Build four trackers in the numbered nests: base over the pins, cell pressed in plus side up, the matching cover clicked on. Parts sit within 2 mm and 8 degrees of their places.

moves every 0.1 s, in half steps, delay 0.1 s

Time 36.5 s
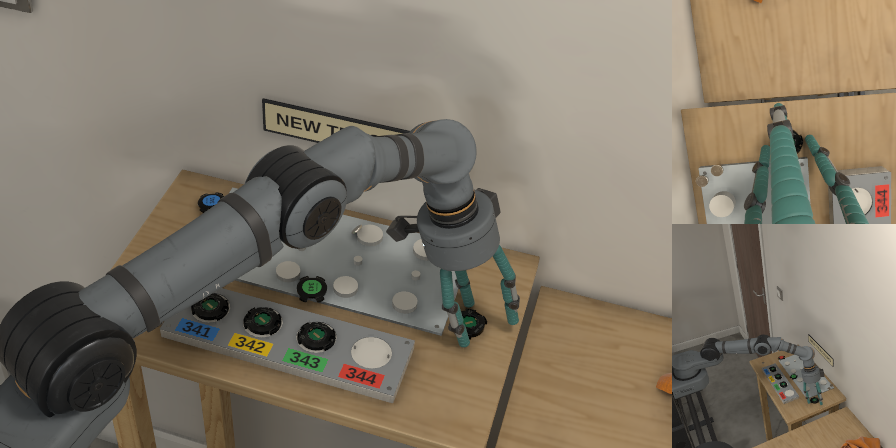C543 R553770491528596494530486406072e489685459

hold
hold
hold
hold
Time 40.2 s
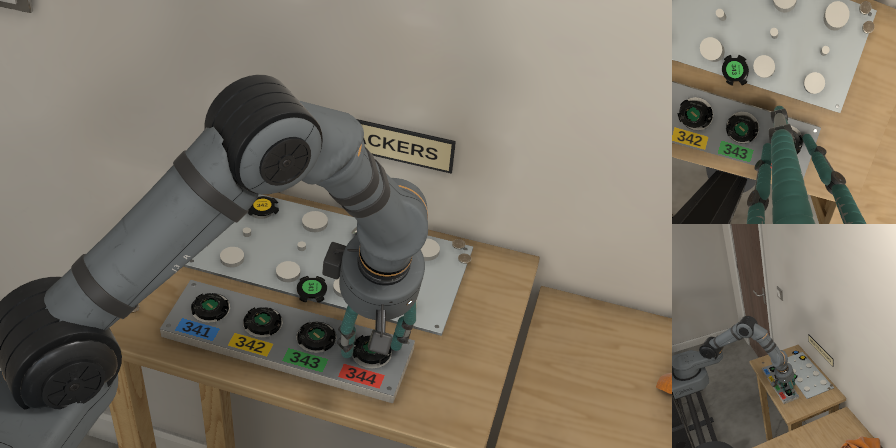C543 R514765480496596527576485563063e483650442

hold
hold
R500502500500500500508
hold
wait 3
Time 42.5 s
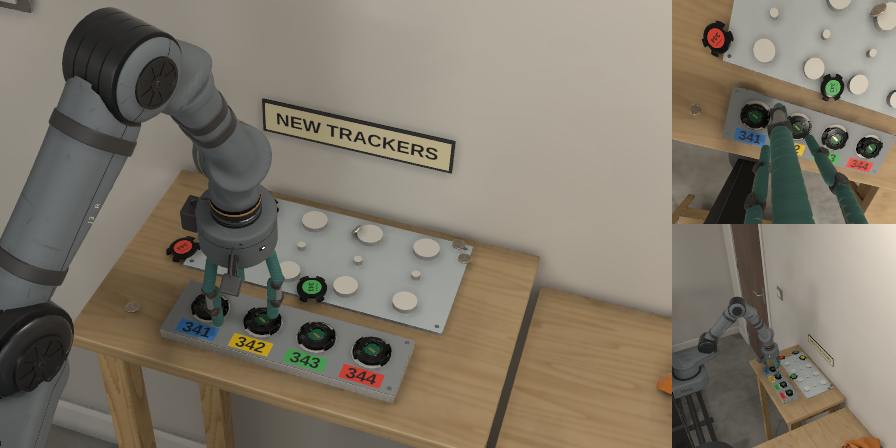C543 R465760492499599512576493565071e445639456

R399502523492502498500
R399502523490502500500
R399502523489500498500
R404510523492500498500
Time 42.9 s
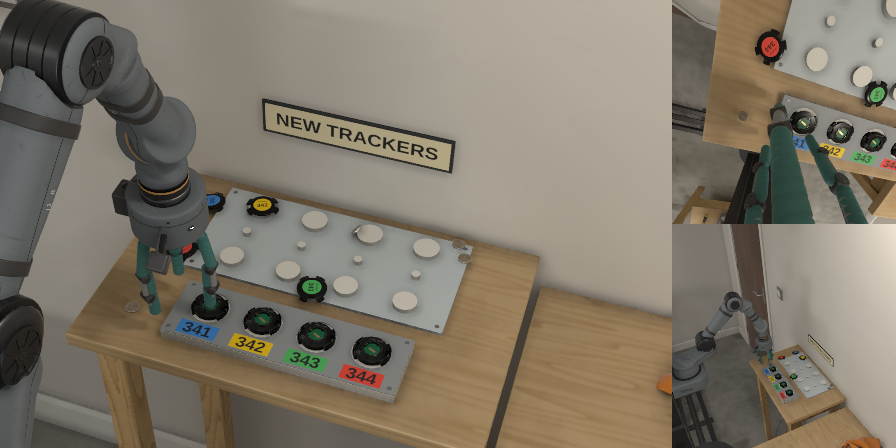C543 R443761497501600505576496565071e429640461

R416526519492502498500
R441538514493500500500
R471544508496500501500e479536526
R494536502
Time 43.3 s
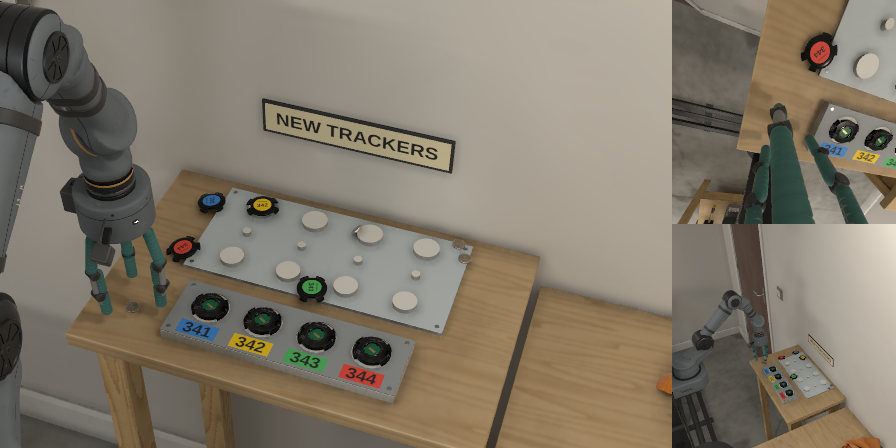C543 R430767500502600500576499565071e420644467

hold
R502502499
hold
hold
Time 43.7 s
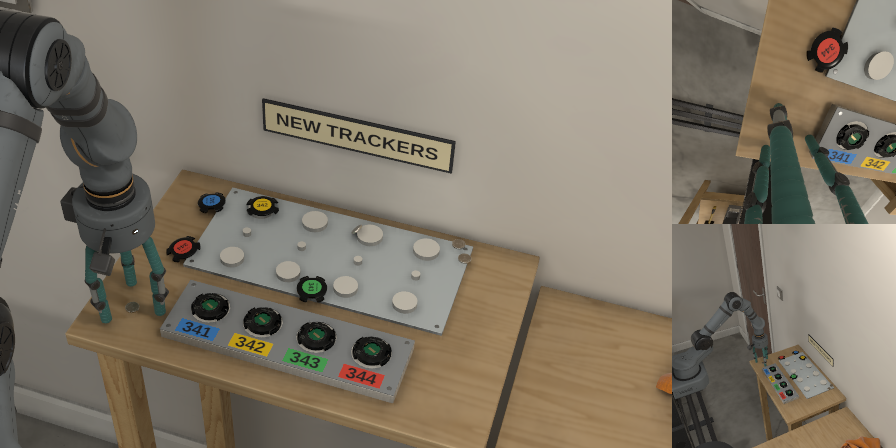C543 R430770500501600500576499565071e419647469

R498502501501500502460
R497504502503500501460
R498510501502500499460
R500512500500500500464
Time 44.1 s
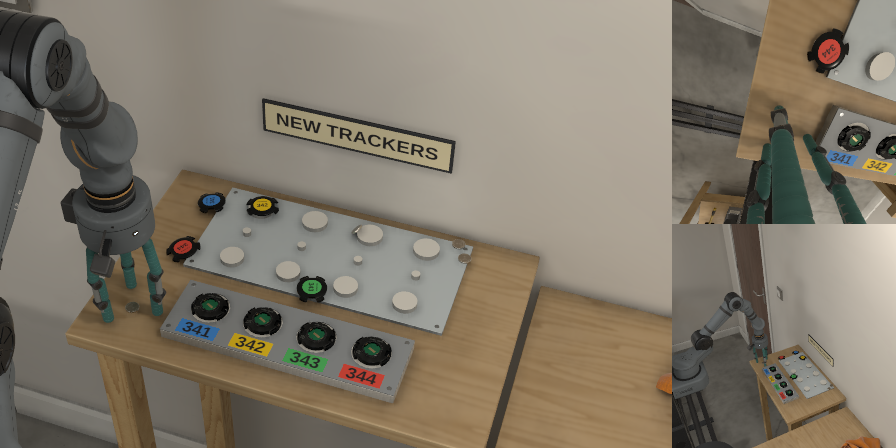C543 R429771500501600501576498564060e420648469

R500508500
hold
hold
hold
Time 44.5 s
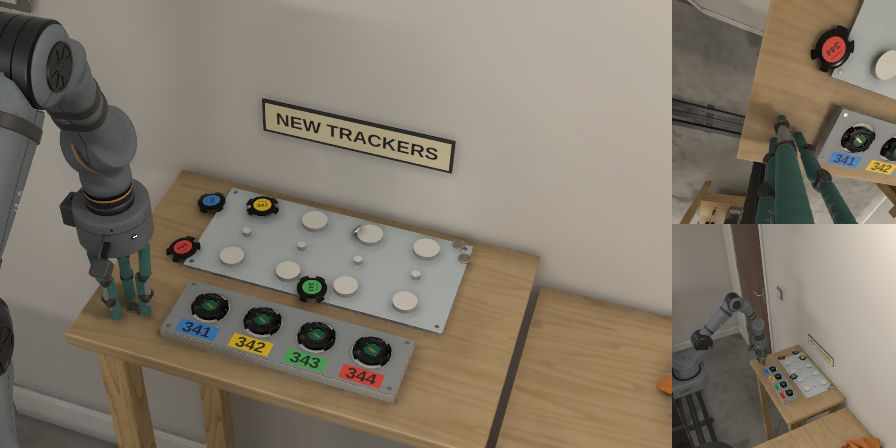C543 R429772500500600501576499565028e420648470

R504504502502500499484
hold
hold
hold
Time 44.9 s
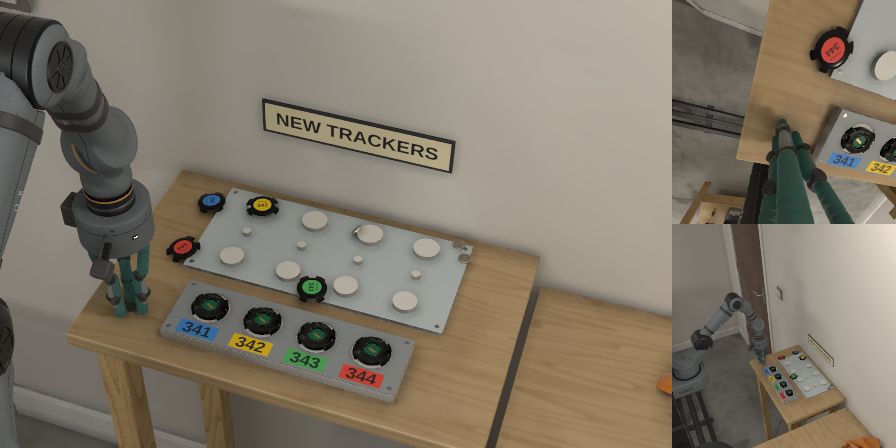C543 R429772500501600501576499565019e420648470

hold
hold
R500500500500500500490
R500488500
R503470501
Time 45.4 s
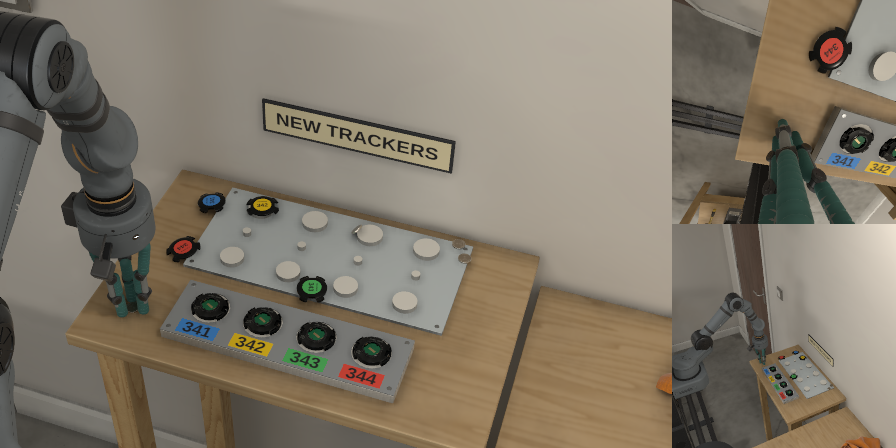C543 R429772500501600501576499565019e420648469

R518452498
R537446494
R566462491
R590482489
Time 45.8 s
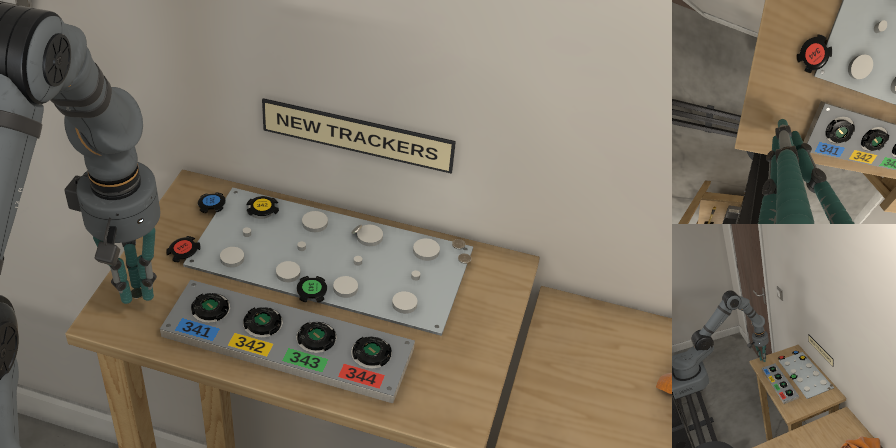C543 R435762500501600502576498565018e424642464

R595496490
R586502491
R565510492
R540514494
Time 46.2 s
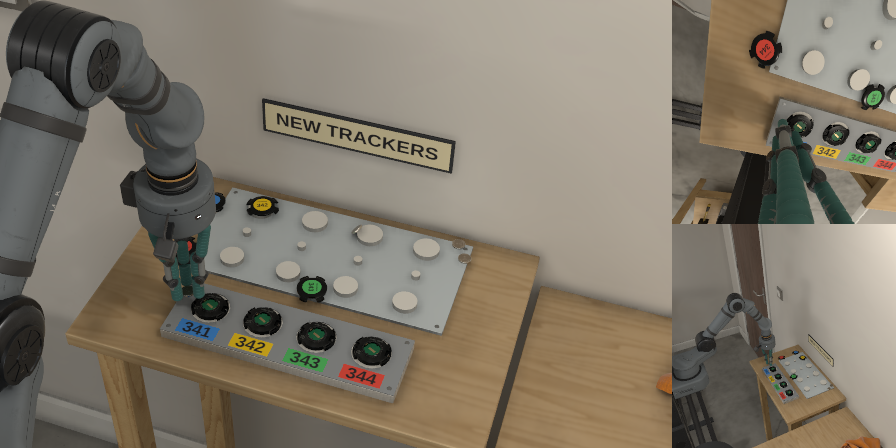C543 R452761498500600501576499565018e435642463

R519510499
hold
hold
hold
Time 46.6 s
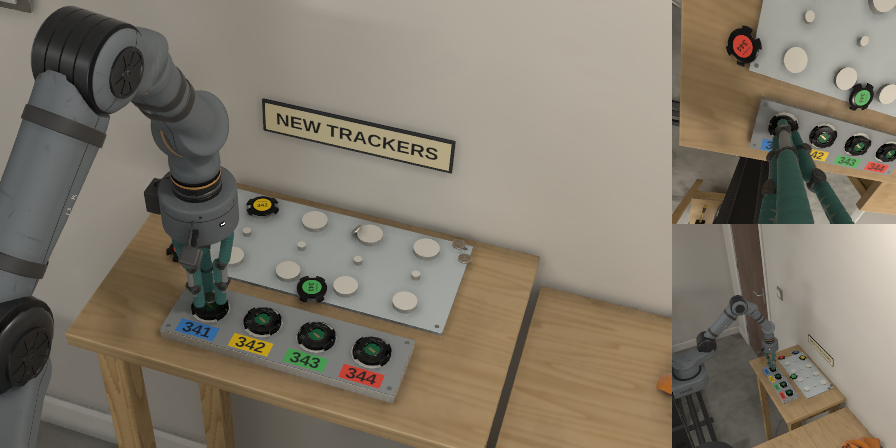C543 R458763497501600501576499565018e439644463

R500508500
R500514500497500499500
R500514500
R500510500
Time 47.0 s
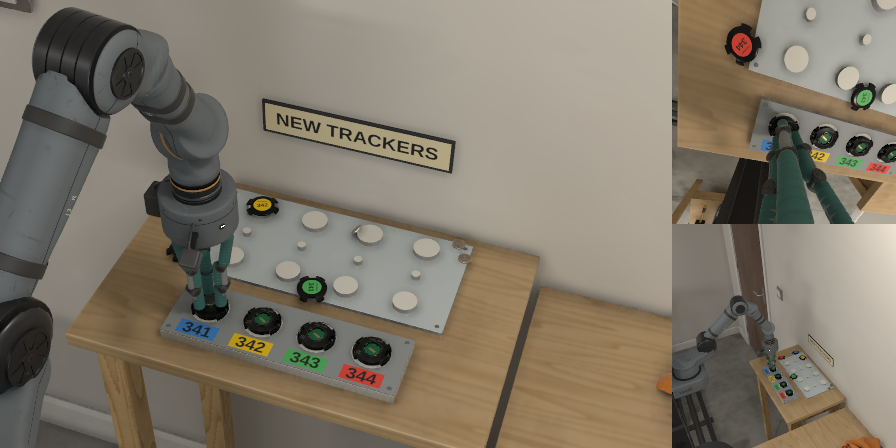C543 R458765497501600500576499565018e439645465

hold
hold
hold
R500500500500500500510
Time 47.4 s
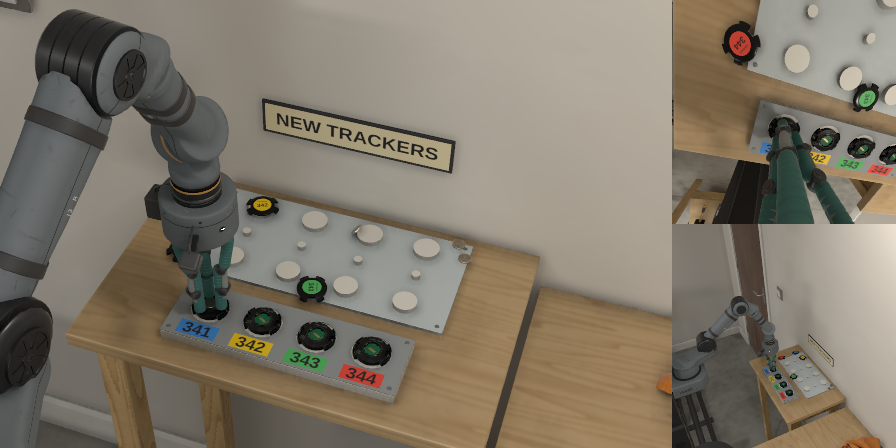C543 R458766497501600500576499565018e439646465

R500500500500500500508
hold
hold
hold
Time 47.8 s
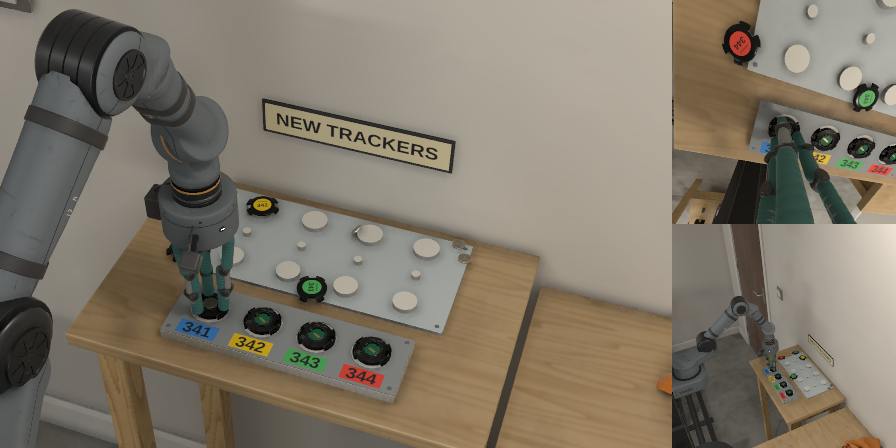C543 R458766497501600500576499565027e439646465

R498496501501500502500
hold
hold
R499500498498500501500
hold
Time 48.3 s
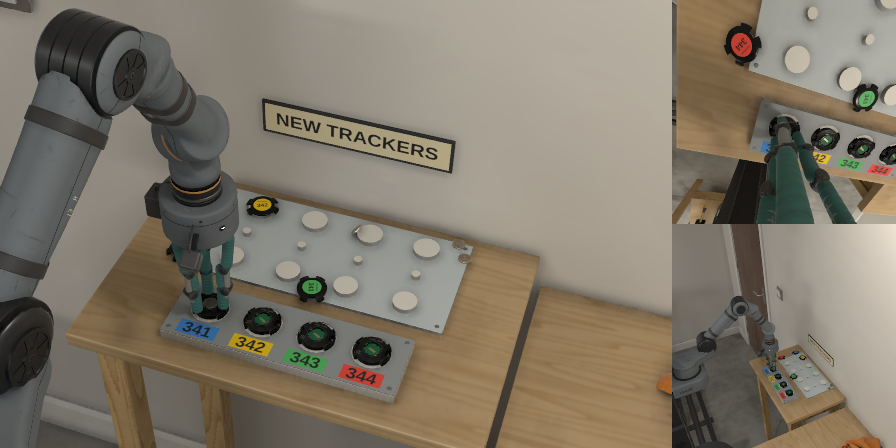C543 R458765497500600500576500565027e440645464

hold
hold
R501500502500500500473
hold
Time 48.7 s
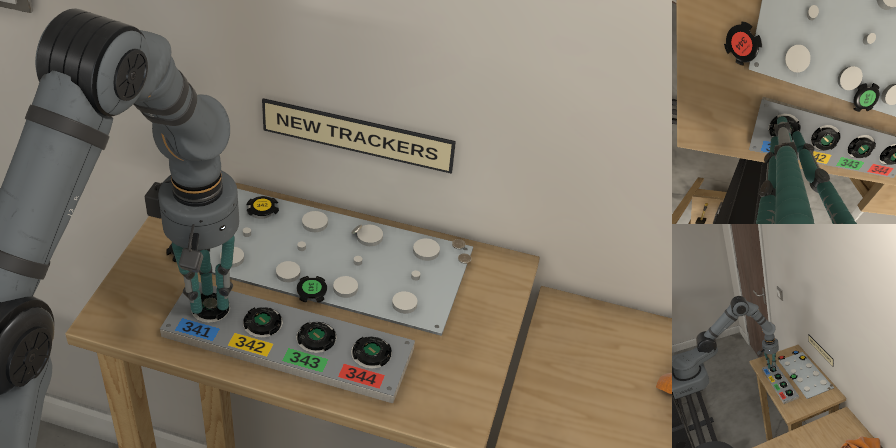C543 R458765497500600500576500565027e440645465

R500500500
hold
hold
hold
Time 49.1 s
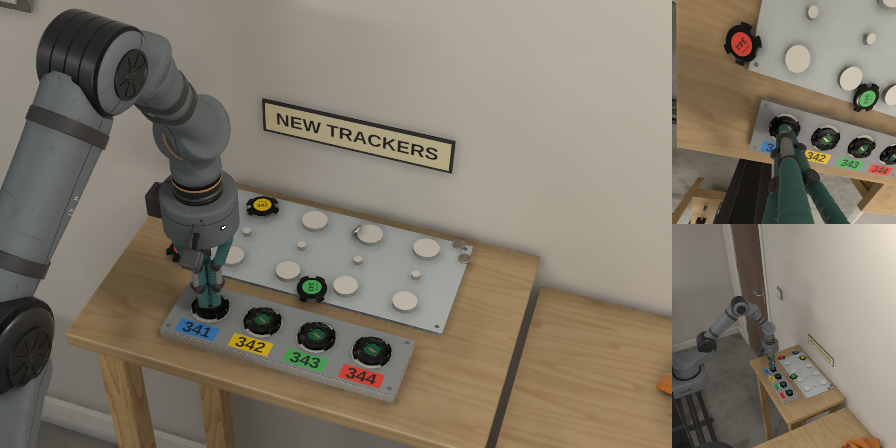C543 R458765497500600500576500565002e440645465

R500506500
R500510500
R500514500
R500514500
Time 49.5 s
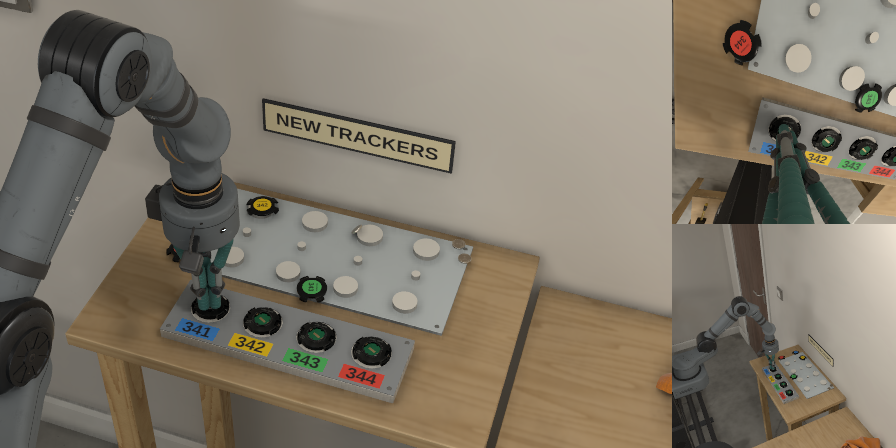C543 R458766497500600500576500565002e440646465

R500518500
R500522500
R500524500
R500528500
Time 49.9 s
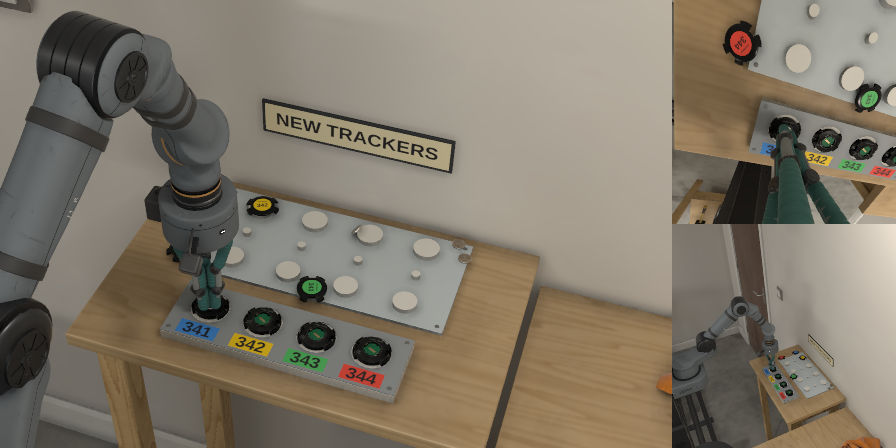C543 R458766497500600501576499565002e440646465

hold
hold
R502498503
R501494502
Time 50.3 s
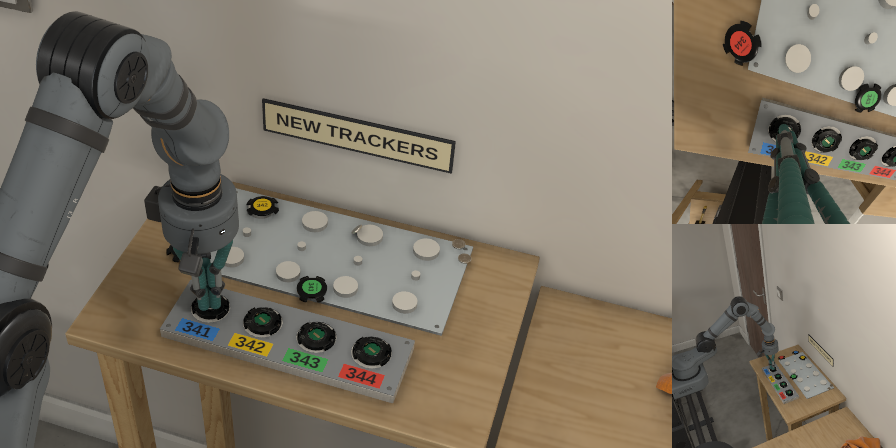C543 R458766497500600501576499565002e440647465

R500494500
hold
hold
hold
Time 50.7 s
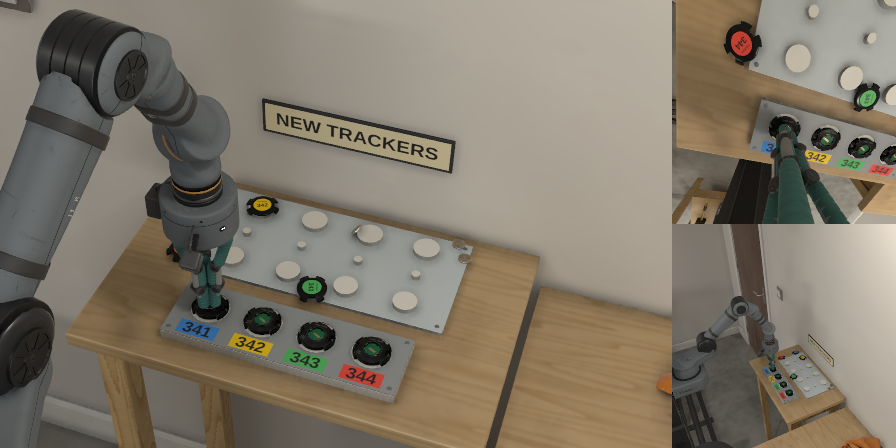C543 R458765497500600500576500565002e440646465

hold
hold
R498490511502500499540
R498482528503500501540
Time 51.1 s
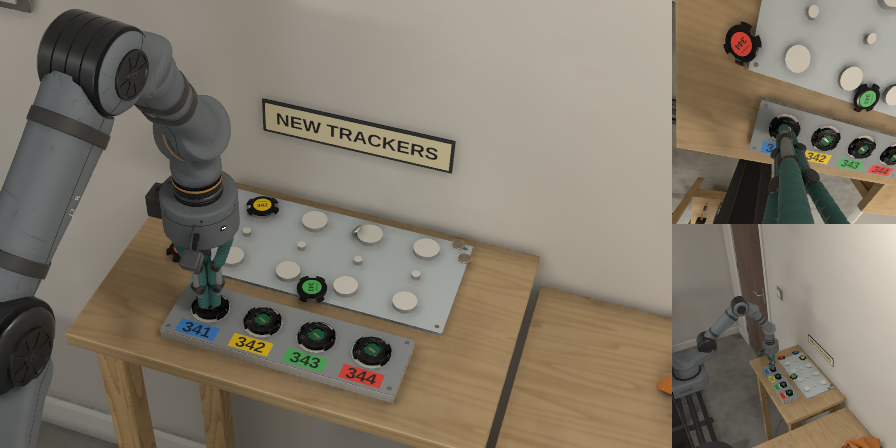C543 R458765498500600500576500565003e440645465

R494484555506498501540
R494494579510498500540
R492500598512496499540
R490500606513496498536
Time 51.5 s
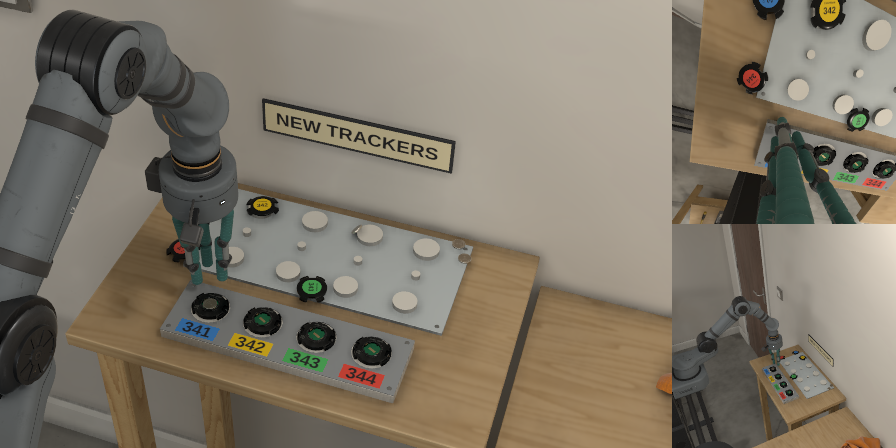C543 R456762513500600506575496566034e438649469

R490500609514498500500
R491500611514498500500
R491500611514496500500
R490502609516496499500
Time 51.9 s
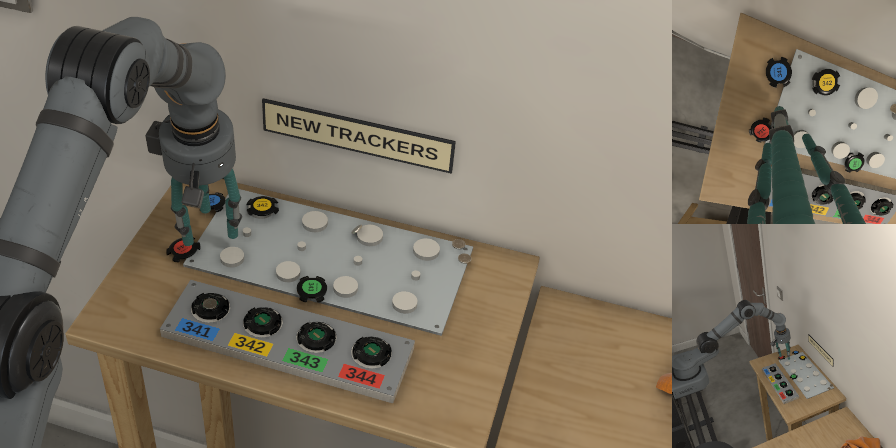C543 R454762537500599515574490567061e437660478

R492504605516498499500
R494506597514498500500
R496516571513498501500
R498524543
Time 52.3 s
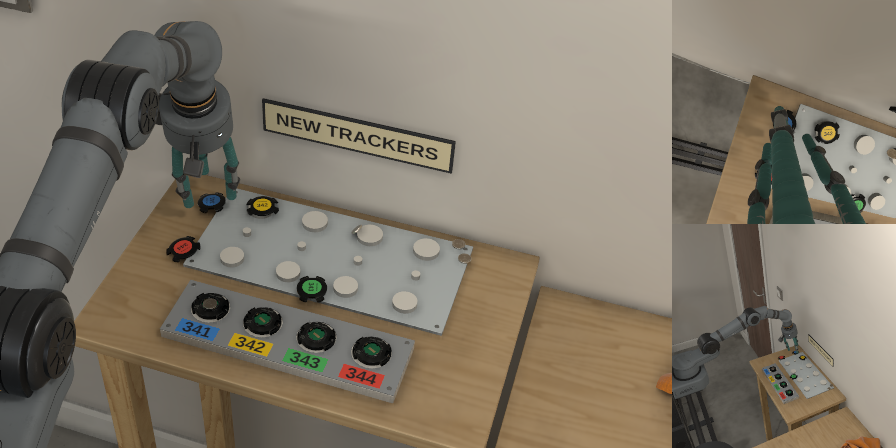C543 R453763555500597522573484567061e437673483

R500516522
hold
hold
hold
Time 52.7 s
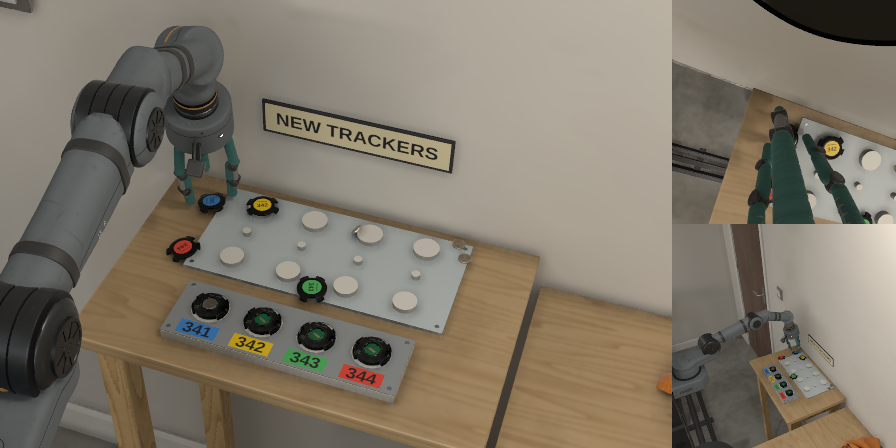C543 R452766559500597525572483567061e438680485

R500500500502500499500
R500502500
R499506498500500500500
R499510496498500501500
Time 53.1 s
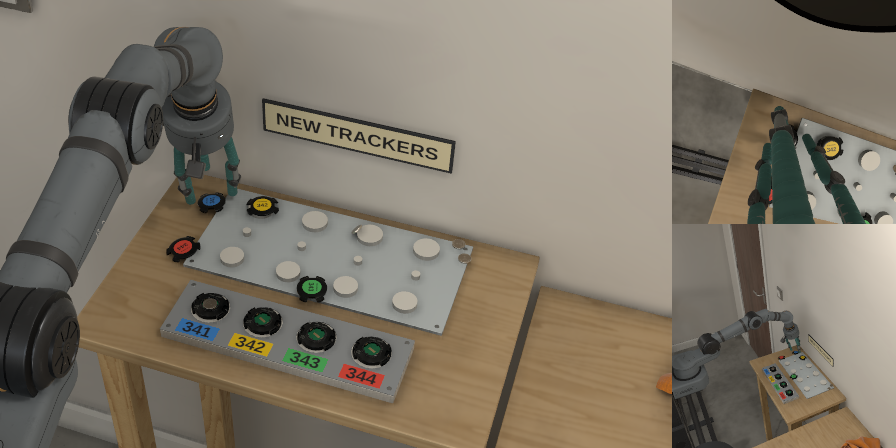C543 R452766559500597525572482567061e438680485

R501512497
R500510500
R498506501
hold
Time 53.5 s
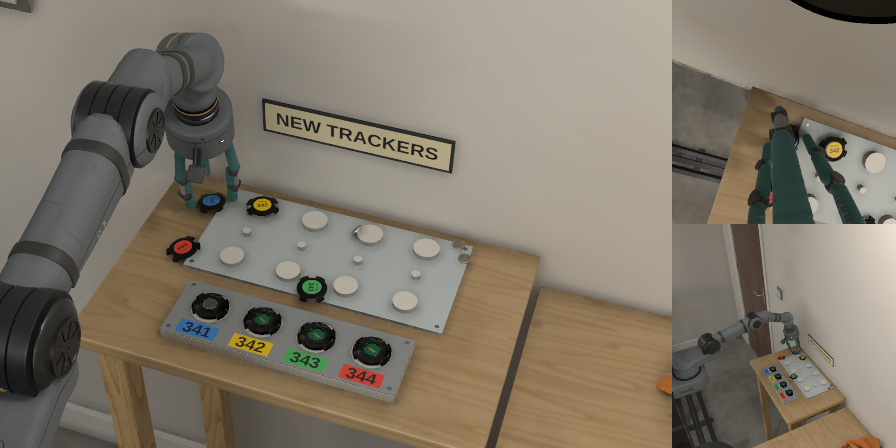C543 R452768558500597525572483567061e438681485

hold
hold
R500500500500500500489
hold
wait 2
